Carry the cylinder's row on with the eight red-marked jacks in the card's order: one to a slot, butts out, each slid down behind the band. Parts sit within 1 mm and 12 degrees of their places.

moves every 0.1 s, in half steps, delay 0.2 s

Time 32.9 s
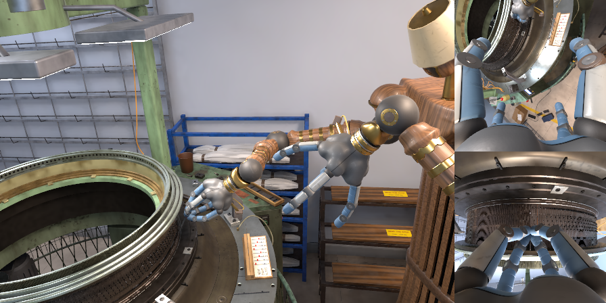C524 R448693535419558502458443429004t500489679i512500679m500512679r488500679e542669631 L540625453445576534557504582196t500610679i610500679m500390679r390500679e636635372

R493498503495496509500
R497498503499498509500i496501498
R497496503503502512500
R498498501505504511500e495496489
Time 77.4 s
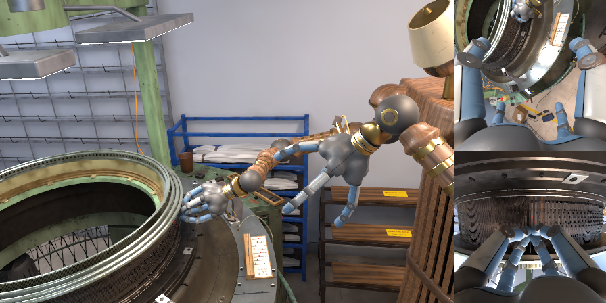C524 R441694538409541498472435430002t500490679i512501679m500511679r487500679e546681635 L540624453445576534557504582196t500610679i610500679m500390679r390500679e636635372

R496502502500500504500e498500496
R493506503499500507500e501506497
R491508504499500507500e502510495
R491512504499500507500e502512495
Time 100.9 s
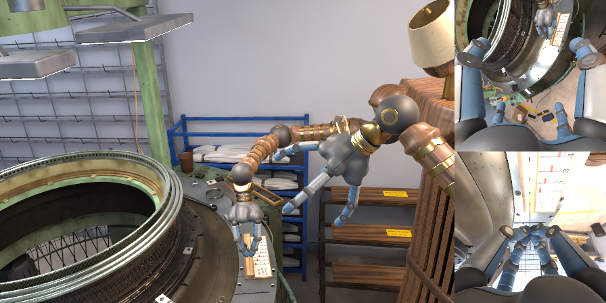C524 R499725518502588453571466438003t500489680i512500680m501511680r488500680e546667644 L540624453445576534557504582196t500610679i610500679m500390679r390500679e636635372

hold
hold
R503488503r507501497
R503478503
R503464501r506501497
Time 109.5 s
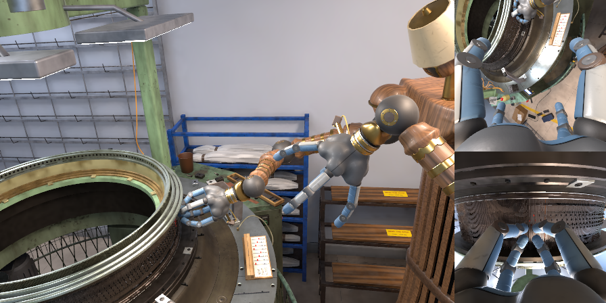C524 R442697540406534497478433429020t500481679i520500679m500520679r480500679e549685638 L540625453445576534557504582196t500610679i610500679m500390679r390500679e636635372

R541496505510478483500e507470538
R536496503511474480500e505458539
R534496503513472479500
R533496501512472478500
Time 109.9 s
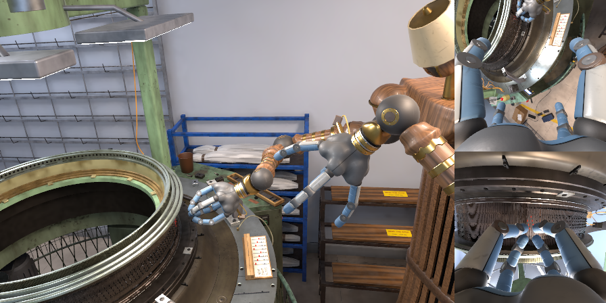C524 R453697540410542489481439423020t500481679i520500679m500520679r480500679e551682645 L540624453445576534557504582196t500610679i610500679m500390679r390500679e637635372

R535496501512472478500
R535498501514472481500
R535498501514470481500
R535498501514470481500
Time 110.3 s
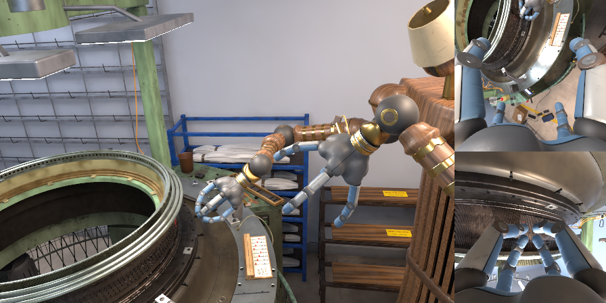C524 R460697539421557476489449415020t500481679i520500679m500520679r480500679e552672653 L540625453445576534557504582196t500610679i610500679m500390679r390500679e637635372

R534498499514470481500
R534502499515470483500e500454511
R534502499514470486500e499454507
R537502500514470486500
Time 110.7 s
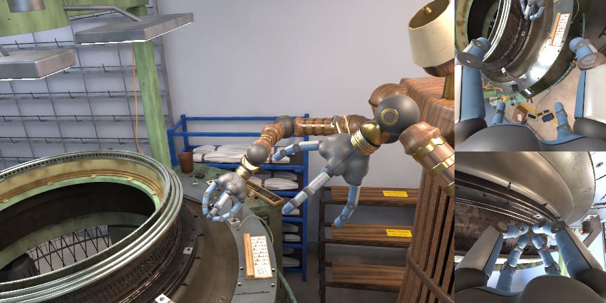C524 R468698538436569467503460409020t500481679i520500679m500520679r480500679e553662658 L540624453445576534557504582196t500610679i610500679m500390679r390500679e637635372

R536504498512468486500
R536504498512466486500
R538508497510466487500
R538508497508466488500
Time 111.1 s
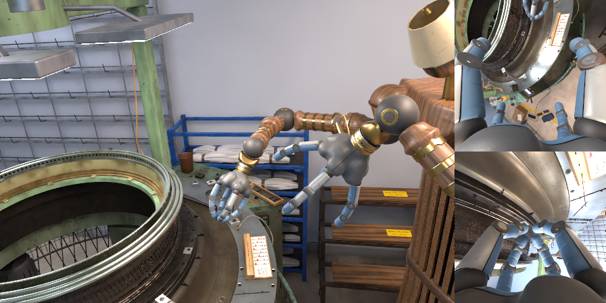C524 R476699537452579461522468408020t500481679i520500679m500520679r480500679e553653660 L540624453445576534557504582196t500610679i610500679m500390679r390500679e636636372

R537510496509466490500
R537510496507466491500e494496492
R537512496504466490500
R538514497504466490500
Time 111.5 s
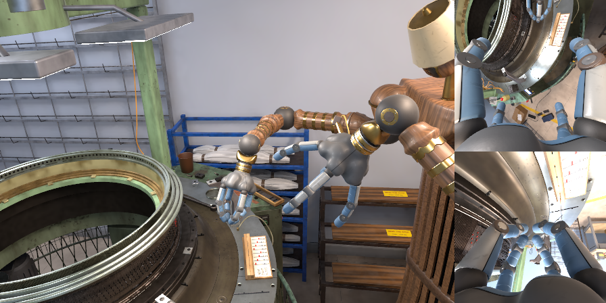C524 R485702536469585456543472414020t500481679i520500679m500520679r480500679e553652660 L540624453445576534557504582196t500610679i610500679m500390679r390500679e636636372

R539516495504466488500
R535514496502468488500
R533514495500470489500
R527512497501474491500e491514484
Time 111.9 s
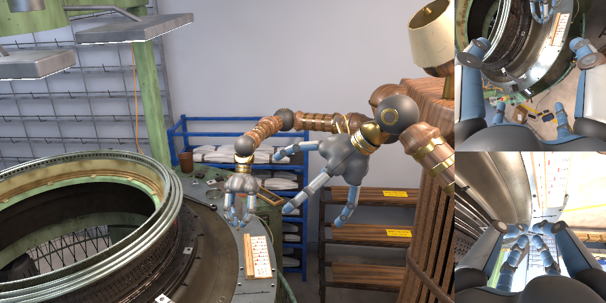C524 R494705535488588453561470427020t500481679i520500679m500520679r480500679e553654659 L540624453445576534557505582196t500610679i610500679m500390679r390500679e636635372

R523510497501482493500e492508486
R513504499501490497500e493504488
hold
hold
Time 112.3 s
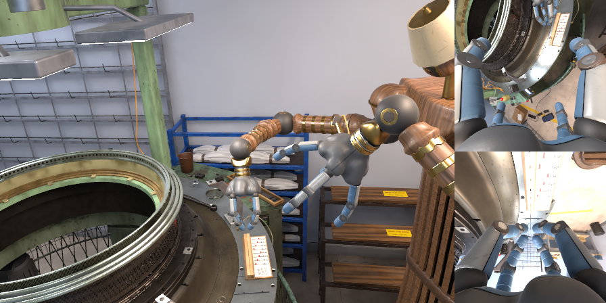C524 R499708533501588453571466438020t500481679i520500679m500520679r480500679e552657657 L540625453445576534557505582196t500610679i610500679m500390679r390500679e636635372

hold
R502512488
R503528475
R504544468
R502554469e489528472
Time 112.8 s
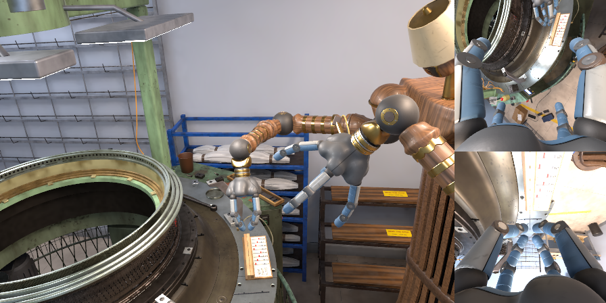C524 R499709532502588453571466439020t500481679i520500679m500520679r480500679e551657655 L540624453445576534557505582196t500610679i610500679m500390679r390500679e636635372

R502554478500502500500e490524476
R504546490t500502500i497500500m500497500r504500499e497526486
R503530497t500504500i495500500m500495500r506500499e498520490
R503516501t500504500
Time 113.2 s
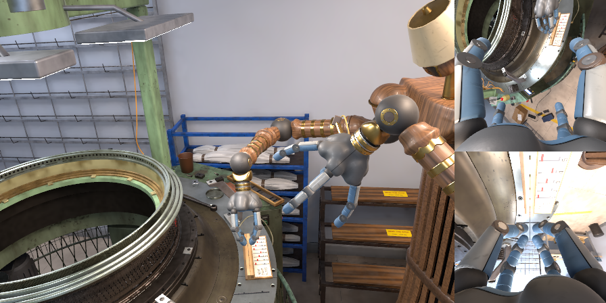C524 R499720526502589454571466438020t500481679i520500679m500520679r480500679e549663650 L540625453445576534557504582196t500610679i610500679m500390679r390500679e637635372

R503506503t500504500i495500500m500495500r505500500
Rt500504500i495500500m500495500r505500500
Rt500504500i495500500m500495500
Rt500504501i494500500m500499500r501500500
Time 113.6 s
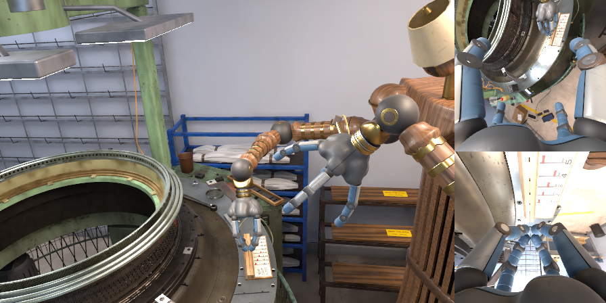C524 R499725525502588453571466438011t500485679i515500679m500515679r486500679e549665650 L540624453445576534557505582196t500610679i610500679m500390679r390500679e637635372

Rt500505500i494500499m500500499
Rt500506500i493500499
Rt500503498i495499497m500494498r505500498
R503490503t500504497i493499496m500492497r507499497
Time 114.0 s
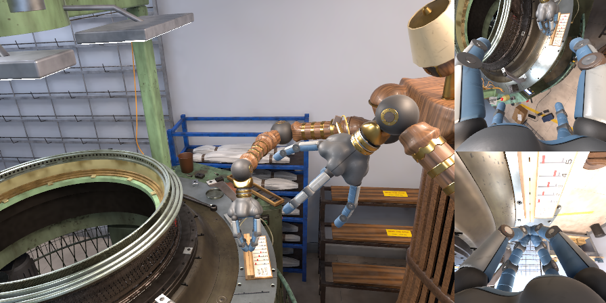C524 R499725525502588453571466438006t500488680i512501680m500514680r487500680e549665650 L540625453445576534557504582196t500610679i610500679m500390679r390500679e637635372

R503478503t500505497i492499496m500490497r509499497
R503464501i492499496
R503454501
R503452501m500492496r507500496e494476496
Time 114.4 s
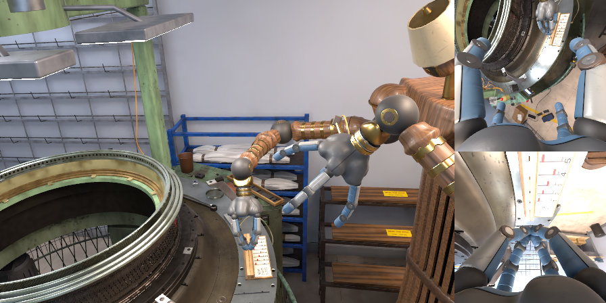C524 R499723525502588453571466438004t500489680i511501680m500513680r488500680e549664650 L540624453445576534557504582196t500610679i610500679m500390679r390500679e637635372

R502456504t500505497i492500496e494474496
R502464506494510502500e505488511
R502472506489522505500m499493496e516500528
R502476510488530507500i493500496e521504535
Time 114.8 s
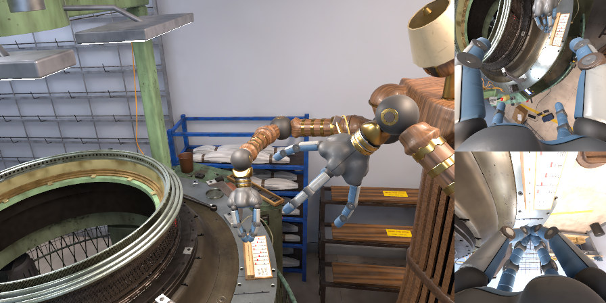C524 R499714525501588453571466438004t500489680i511500681m500512680r488500680e548659650 L540625453445576534557504582196t500610679i610500679m500390679r390500679e637635372

R499476513487534510500e520502533
R493478514487534510500i493501496e523508536
R489480515487532510500r506501496e520508528
R485482517487532510500t500504497
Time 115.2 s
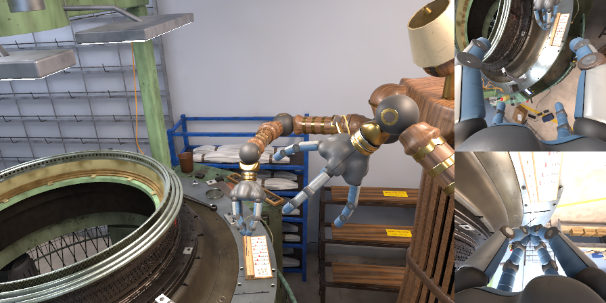C524 R498708526486584447558464427004t500489680i511500680m500512680r488500680e552658658 L540625453445576534557504582196t500610679i610500679m500390679r390500679e636636372

R484486519487534510500r506501497
R482486520489534509500m499493496r506501497
R481490521489534511500i494501496
R479492522489536511500
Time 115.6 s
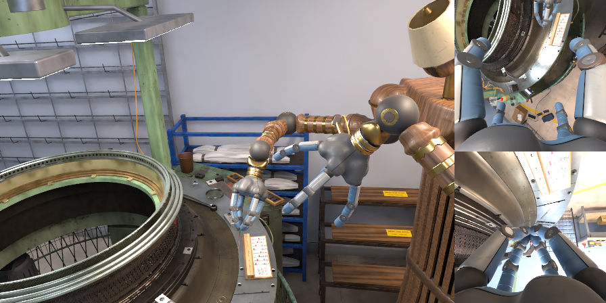C524 R494704529467577445541460418004t500489679i511501680m500512680r488500679e557661664 L540624453445576534557504582196t500610679i610500679m500390679r390500679e636636372

R477494523491536510500
R477494523493536509500
R476496521492536508500m499494497e497528486
R475498519492536508500e492526482
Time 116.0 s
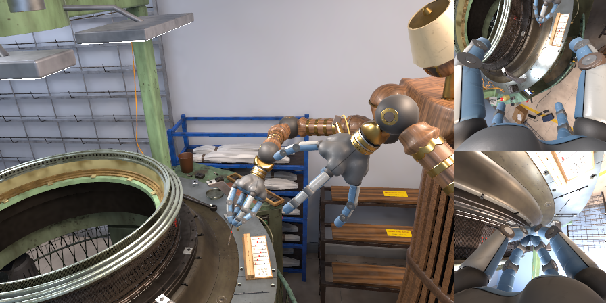C524 R488702534447570451521456413004t500489679i511501680m500512680r488500680e560667666 L540624453445576534557504582196t500610679i610500679m500390679r390500679e636635372

R477498518494536507500
R481500517494536507500
R482500514494538507500
R484502513495538504500t500503498i494500497
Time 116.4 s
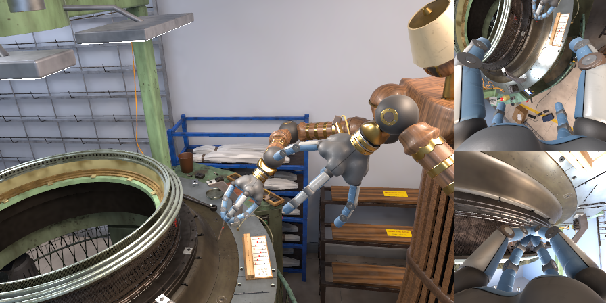C524 R482701539432564464500451413004t500489679i511501680m500512680r488500680e559673663 L540625453445576534557504582196t500610679i610500679m500390679r390500679e636635372

R485502511495536504500m498494497
R490504506495536504500e476518452
R494504502494534502500e475512450
R498502501494528502500
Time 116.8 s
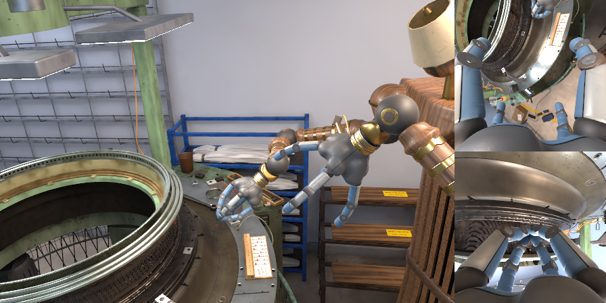C524 R477701542423560482478447418004t500489679i511501680m500512680r488500680e555679655 L540624453445576534557505582196t500610679i610500679m500390679r390500679e636635372

R500502500496520502500
R503502501498510501500
hold
Ri495501497
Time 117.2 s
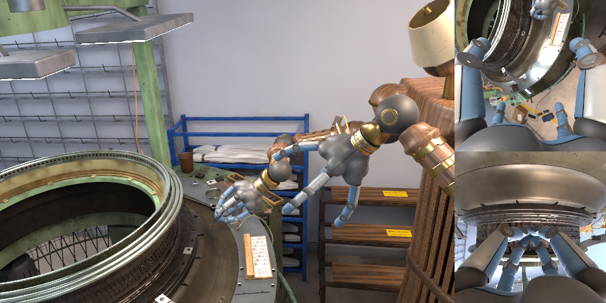C524 R476702543419559496462443427004t500489679i511501680m499512680r488500680e552681646 L540625453445576534557504582196t500610679i610500679m500390679r390500679e636635372

hold
R499496503
R480488499
R457478500502502499500
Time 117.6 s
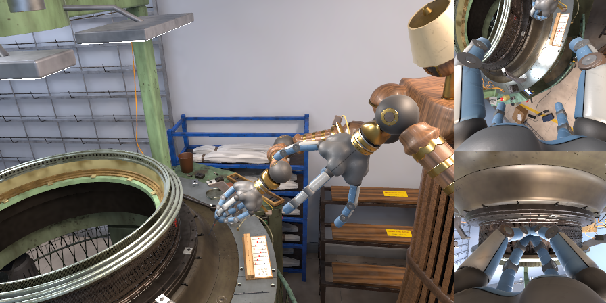C524 R476702543419559496461443428004t500489679i511501680m499512680r488500680e551682646 L540624453445576534557504582196t500610679i610500679m500390679r390500679e637635372

R435470501503502501500e479468481
R422466500e478464479
R422468500e480472473
R429474501501500502500e483476475
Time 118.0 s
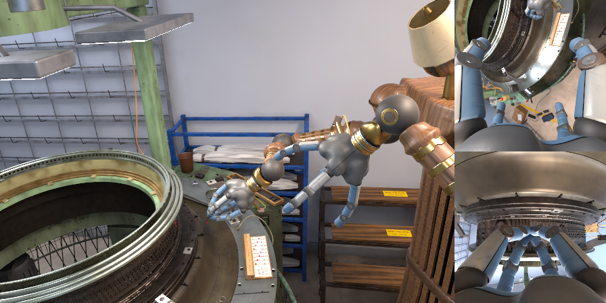C524 R466699542419559498461444427004t500489679i511501680m499512680r488500680e548678643 L540625453445576534557505582196t500610679i610500679m500390679r390500679e636635372

R445482503
R461490501t500503498
R473496503497498503500
R483498505495498504500
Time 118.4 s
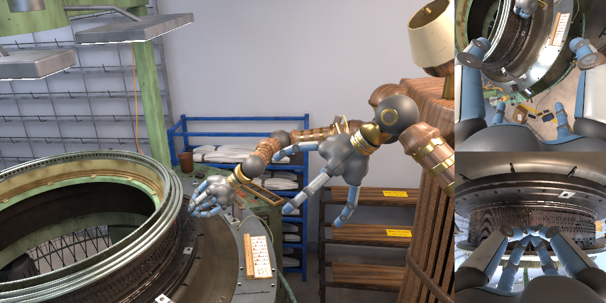C524 R450693542419559499461444427004t500489679i511501680m499512680r488500680e545672638 L540625453445576534557504582196t500610679i610500679m500390679r390500679e637635372

R491498504493496505500
R493498505494496507500
R495498504498500510500
R498500501503502512500i495500497
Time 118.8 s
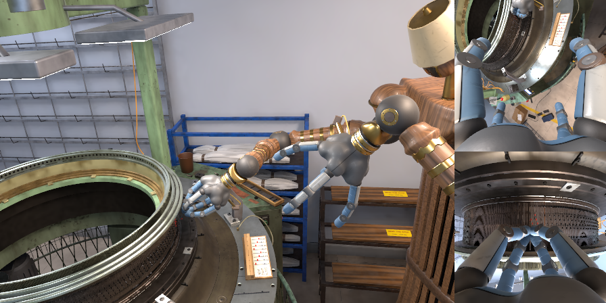C524 R445693541418557496463441428004t500488679i511501680m499512680r488500680e545673638 L540624453445576534557504582196t500610679i610500679m500390679r390500679e637635372

R497498499507502512500
R496498502507504512500m498495496
R497498503506504510500
R499498503505502511500e497498493
